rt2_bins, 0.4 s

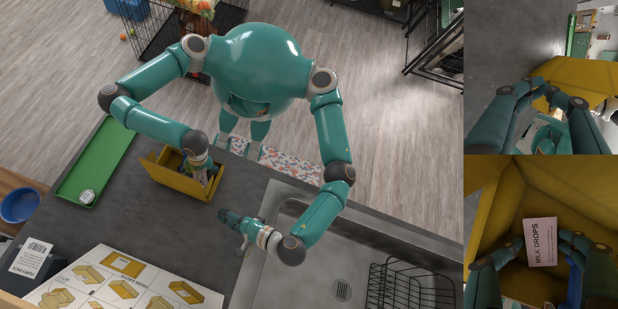R 473 -95 20, 8 3 -100, 39 -92 0, 57, tips 0 -37 146, 12 37 147, -12 37 146. L 589 17 88, -26 -80 -53, -17 -50 85, 0, tips 0 5 144, 12 -3 146, -12 -3 146. Base. Camera 709 18 829, -40 -3 -92, -25 97 8

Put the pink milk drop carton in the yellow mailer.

0 122 129 152 128 128 128 133 128 128 128 128 128 128 128 128 128 128 128 128 128 128 128 255 128 128 128 128 128 128 128 128 128 128 128 128
